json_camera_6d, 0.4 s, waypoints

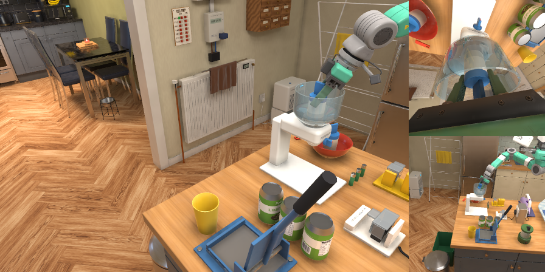R 330 -109 815, -40 68 61, -37 49 -79, 47. Base. Camera 640, -5 -86 -51
{"arm": {"position": [0.330, -0.109, 0.815], "rotation": [0.837, 0.544, -0.060, -0.374, 0.488, -0.789], "gripper": 0.047}, "base": [0.000, 0.000, 0.000]}

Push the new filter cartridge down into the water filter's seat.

{"arm": {"position": [0.330, -0.107, 0.817], "rotation": [0.837, 0.544, -0.061, -0.374, 0.487, -0.789], "gripper": 0.072}, "base": [0.000, 0.000, 0.000]}
